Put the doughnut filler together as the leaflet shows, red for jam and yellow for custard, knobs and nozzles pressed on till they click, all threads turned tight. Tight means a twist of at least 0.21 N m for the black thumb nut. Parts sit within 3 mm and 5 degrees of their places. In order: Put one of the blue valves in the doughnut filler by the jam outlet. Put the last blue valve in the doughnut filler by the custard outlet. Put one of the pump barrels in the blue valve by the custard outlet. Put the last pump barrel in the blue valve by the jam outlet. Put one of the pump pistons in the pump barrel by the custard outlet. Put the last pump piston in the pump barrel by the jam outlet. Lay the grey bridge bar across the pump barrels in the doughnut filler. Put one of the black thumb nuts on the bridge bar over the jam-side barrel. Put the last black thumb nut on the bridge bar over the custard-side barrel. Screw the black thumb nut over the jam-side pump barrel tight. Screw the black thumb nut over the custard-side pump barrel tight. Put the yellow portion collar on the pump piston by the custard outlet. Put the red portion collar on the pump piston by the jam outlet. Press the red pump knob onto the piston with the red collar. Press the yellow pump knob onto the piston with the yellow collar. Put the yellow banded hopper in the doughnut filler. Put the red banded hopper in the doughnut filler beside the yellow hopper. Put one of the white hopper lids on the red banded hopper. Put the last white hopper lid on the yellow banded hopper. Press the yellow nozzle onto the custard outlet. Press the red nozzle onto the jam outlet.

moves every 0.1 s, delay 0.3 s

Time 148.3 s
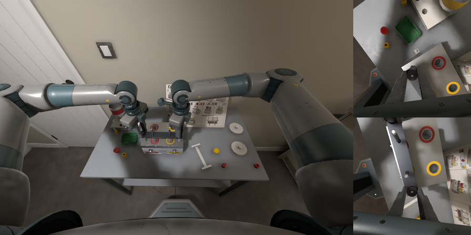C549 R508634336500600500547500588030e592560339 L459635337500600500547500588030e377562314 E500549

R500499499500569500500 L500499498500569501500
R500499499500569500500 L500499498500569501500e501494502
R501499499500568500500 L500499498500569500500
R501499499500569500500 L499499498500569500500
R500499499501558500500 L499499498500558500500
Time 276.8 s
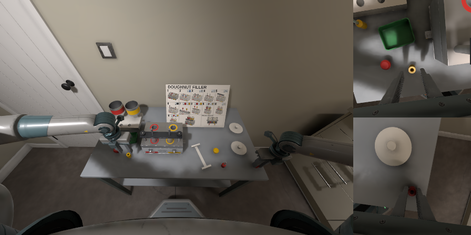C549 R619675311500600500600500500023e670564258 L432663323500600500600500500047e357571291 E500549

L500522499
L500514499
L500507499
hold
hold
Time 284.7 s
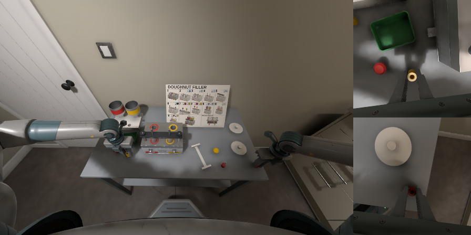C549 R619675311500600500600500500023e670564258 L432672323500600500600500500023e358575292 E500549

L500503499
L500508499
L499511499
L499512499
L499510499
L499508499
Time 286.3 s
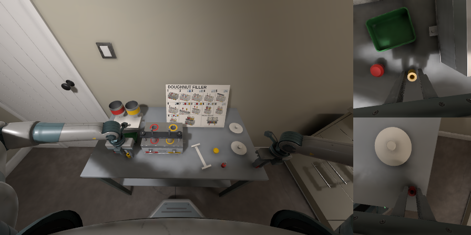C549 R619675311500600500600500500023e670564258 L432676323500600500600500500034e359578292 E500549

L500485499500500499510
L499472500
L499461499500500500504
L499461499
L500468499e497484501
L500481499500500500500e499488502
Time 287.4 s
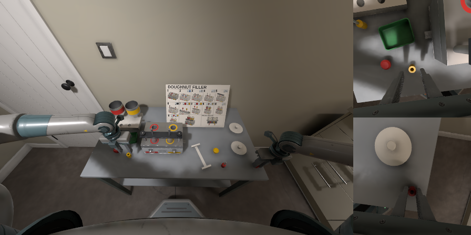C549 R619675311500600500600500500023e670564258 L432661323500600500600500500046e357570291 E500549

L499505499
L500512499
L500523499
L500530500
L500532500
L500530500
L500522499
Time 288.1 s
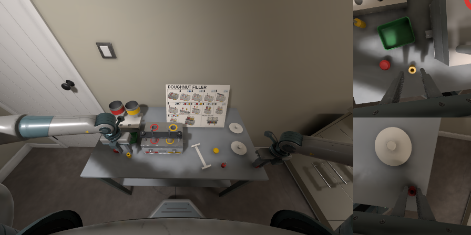C549 R619675311500600500600500500023e670564258 L432664323500600500600500500046e357571291 E500549

L500515499
hold
hold
hold
hold
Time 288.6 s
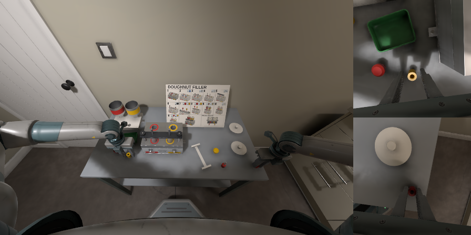C549 R619675311500600500600500500023e670564257 L432675323500600500600500500046e359577292 E500549

L499499499500500500460
L499499499500500500460
L499499499500500500466
hold
hold
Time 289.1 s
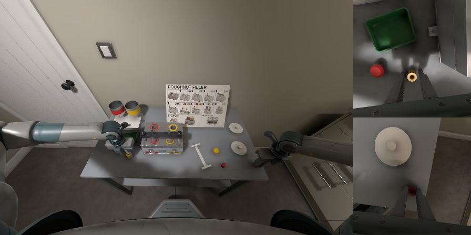C549 R619675311500600500600500500023e670564257 L432676323500600500600500500023e359578292 E500549

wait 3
L500495499
L500490499
L500485499
L499484499
hold
L499493499
hold
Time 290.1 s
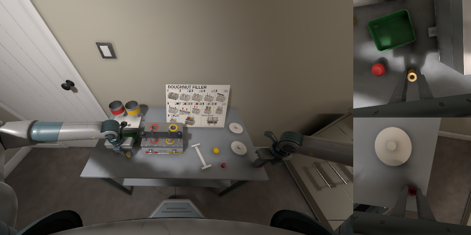C549 R619675311500600500600500500023e670564257 L432674323500600500600500500023e359576292 E500549

hold
hold
L500503499
L500508499
L500511499
L500512499
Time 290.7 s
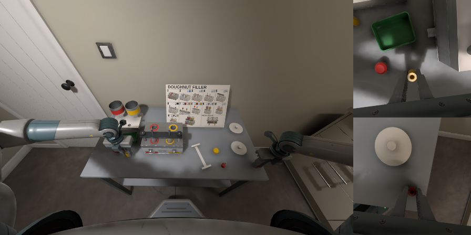C549 R619675311500600500600500500023e670564257 L432671323500600500600500500023e358575291 E500549

L499511499
L499508499
L499505499
hold
hold
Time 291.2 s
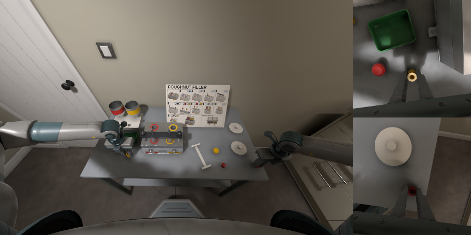C549 R619675311500600500600500500023e670564257 L432675323500600500600500500023e359577292 E500549

hold
L500500499500500500511
hold
hold
hold
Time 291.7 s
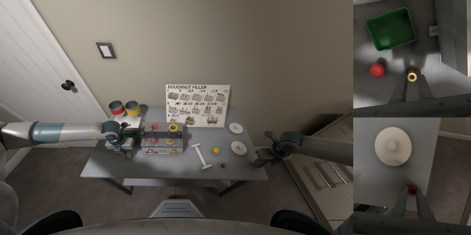C549 R619675311500600500600500500023e670564258 L432676323500600500600500500023e359578292 E500549

L499498499
L499492499
L499485499500500500510
L500472500e496484501
L500462499e495480500
L500461499e495479500
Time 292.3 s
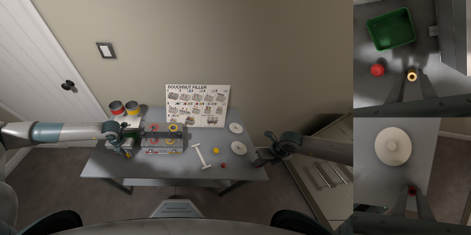C549 R619675311500600500600500500023e670564257 L432675323500600500600500500043e359578292 E500549

L500468499
L499480499
L499490499500500500503
hold
hold
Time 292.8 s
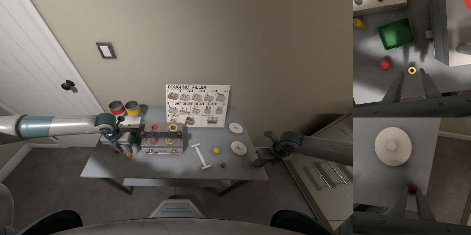C549 R619675311500600500600500500023e670564258 L432663323500600500600500500044e357571291 E500549

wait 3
L500505499
L500512499
L500523499
L500531499
L500533499
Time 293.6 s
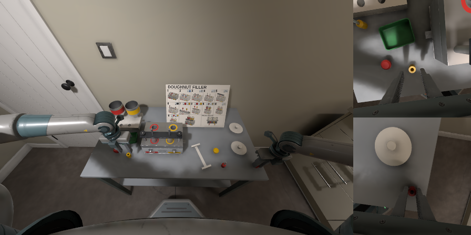C549 R619675311500600500600500500023e670564258 L432662323500600500600500500047e357570291 E500549

L500530499
L500522499
L500514500
L499507499
L499503499
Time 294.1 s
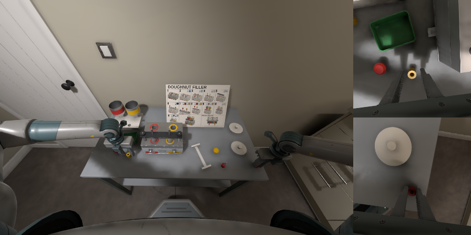C549 R619675311500600500600500500023e670564257 L432673323500600499600500500047e358576292 E500549

hold
hold
L500499499501500500460
L500499499501500500460
L500499499500500500471
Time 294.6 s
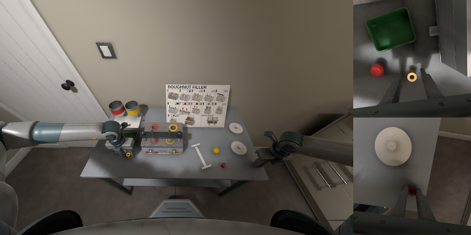C549 R619675311500600500600500500023e670564258 L432676323500600500600500500047e359578292 E500549

hold
hold
hold
hold
hold
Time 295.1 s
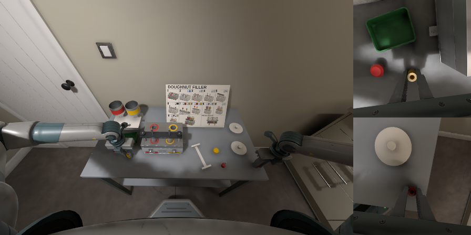C549 R619675311500600500600500500023e670564258 L432676323500600500600500500023e359578292 E500549

L499495499
L499490499
L499486499
L500485499
L500488499
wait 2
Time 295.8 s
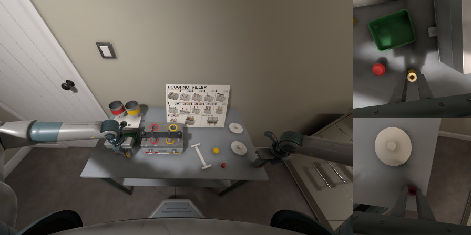C549 R619675311500600500600500500023e670564257 L432673323500600500600500500023e359577291 E500549

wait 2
L499503499
L499507499
L499511499
L500512499
L500511499
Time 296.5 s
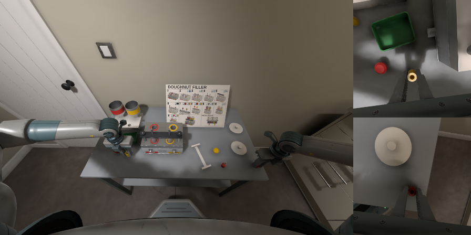C549 R619675311500600500600500500023e670564258 L432671323500600500600500500023e358575291 E500549

L500508499
hold
L499502499
hold
hold
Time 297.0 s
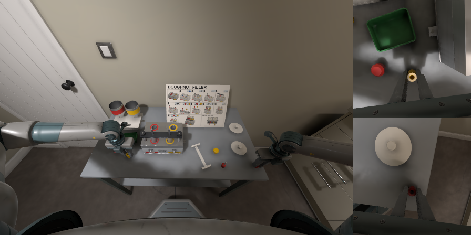C549 R619675311500600500600500500023e670564257 L432675323500600500600500500023e359578292 E500549

hold
L500500499500500500511
hold
L500499499
L499493499e500494502
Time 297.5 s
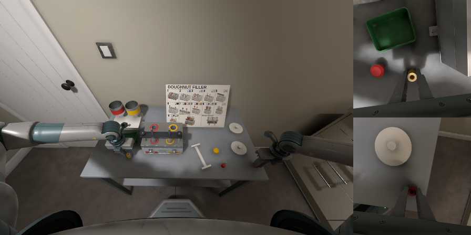C549 R619675311500600500600500500023e670564258 L432676323500600500600500500028e359578292 E500549

L499485499500500500510
L499471500
L500461499
L500461499
L500468499
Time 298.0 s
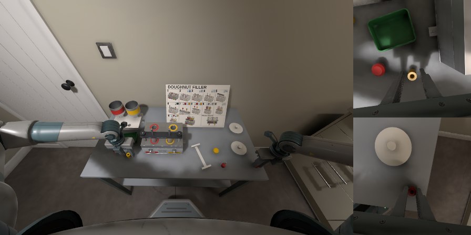C549 R619675311500600500600500500023e670564257 L432674323500600500600500500044e359577292 E500549

L499480500
L499490499500500500503
hold
hold
hold
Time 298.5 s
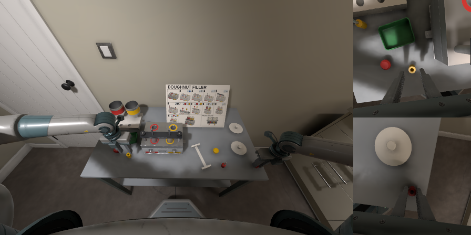C549 R619675311500600500600500500023e670564258 L432662323500600500600500500045e357571291 E500549

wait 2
L500505499
L500512499
L500523499
L500531499
L500533498
L500530499e506513504
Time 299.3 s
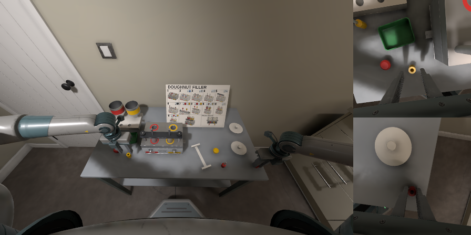C549 R619675311500600500600500500023e670564258 L432663323500600500600500500047e357571291 E500549

L500522499
L500514499
L499508499
hold
hold
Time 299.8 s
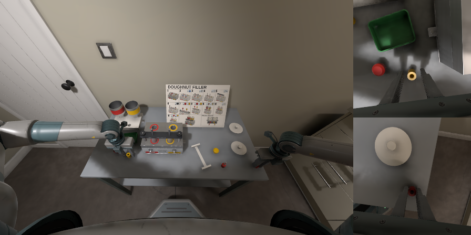C549 R619675311500600500600500500023e670564258 L432675323500600500600500500047e359576292 E500549

hold
L500499499500499500460
L500499499500499500460
L500499499500500500460
hold
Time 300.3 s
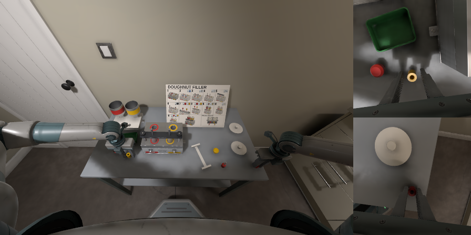C549 R619675311500600500600500500023e670564258 L432676323500600500600500500047e359577292 E500549

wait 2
L499494499
L499490499
L499486499
L499485499
L500489499
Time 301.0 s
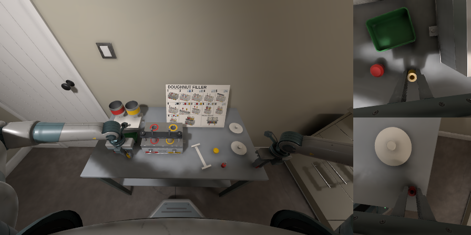C549 R619675311500600500600500500023e670564258 L432676323500600500600500500023e359577292 E500549

L500493499
hold
hold
hold
L499503500
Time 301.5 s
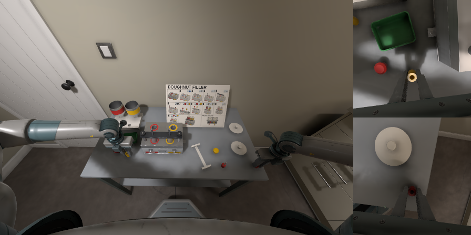C549 R619675311500600500600500500023e670564258 L432671323500600500600500500023e358575292 E500549

L499507500
L499511499
L500512499
L500511499
L499508499
L499505499
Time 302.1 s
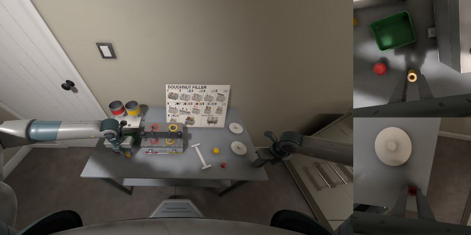C549 R619675311500600500600500500023e670564258 L432673323500600500600500500023e359576292 E500549

hold
hold
hold
L500500499500500500511
hold
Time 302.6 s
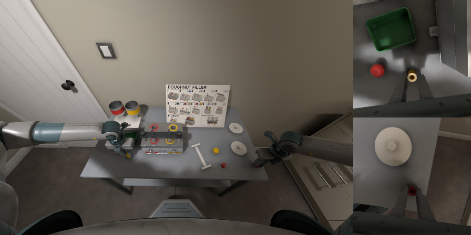C549 R619675311500600500600500500023e670564258 L432676323500600500600500500023e359578292 E500549

hold
hold
L499496499
L499489499
L499478500500500500510
L500465500
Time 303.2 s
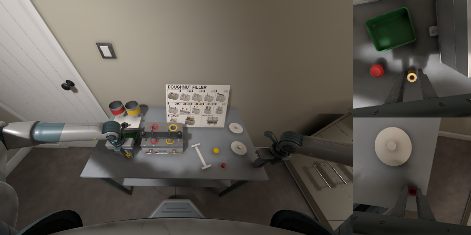C549 R619675311500600500600500500023e670564258 L432676323500600500600500500034e359578292 E500549

L500460499
L500464499
L500474498
hold
L499493499500500500503
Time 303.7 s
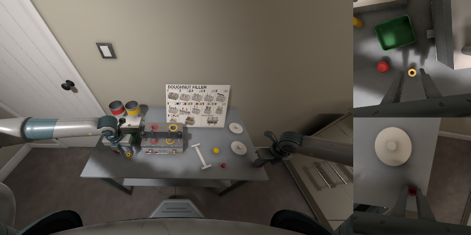C549 R619675311500600500600500500023e670564258 L432666323500600500600500500044e358574291 E500549

hold
hold
hold
L500500499
hold
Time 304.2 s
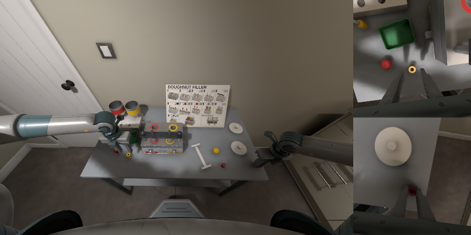C549 R619675311500600500600500500023e670564258 L432661323500600500600500500047e357571291 E500549

hold
L500505499e502500503
L500512499e501503502
L500522499e503508503
L499531499
L499533498
L500530499
L500522499501500499500
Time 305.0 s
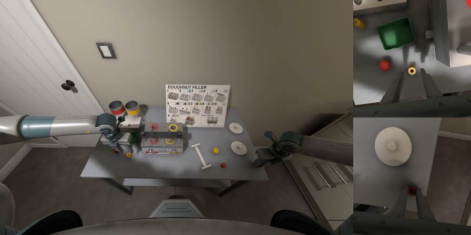C549 R619675311500600500600500500023e670564258 L432665323500600500600500500047e357572291 E500549

L500515499
hold
hold
hold
hold
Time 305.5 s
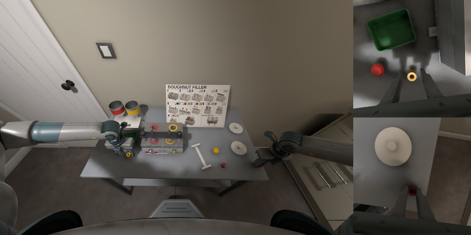C549 R619675311500600500600500500023e670564257 L432676323500600500600500500047e359577292 E500549

L500499499500500500460
L500499499500500500460
L500499499500500500474
hold
hold
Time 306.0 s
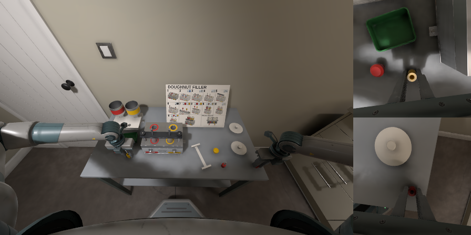C549 R619675311500600500600500500023e670564258 L432676323500600500600500500023e359577291 E500549

hold
L499495499
L499490499
L499486499
L500485499
L500489499
L499493499
hold
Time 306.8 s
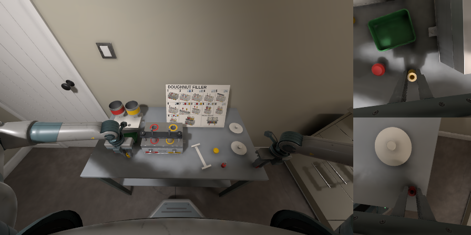C549 R619675311500600500600500500023e670564258 L432674323501600500600499500023e358576291 E500549

hold
hold
L500503500
L500507500
L500511499
L500512499
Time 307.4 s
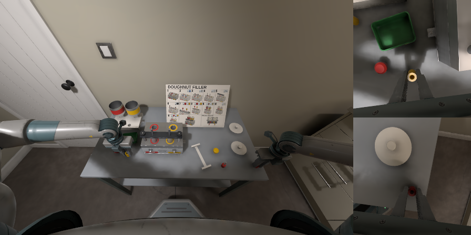C549 R619675311500600500600500500023e670564258 L432671323500600500600500500023e358575291 E500549

L500511499
L500508499
hold
L499502499
hold
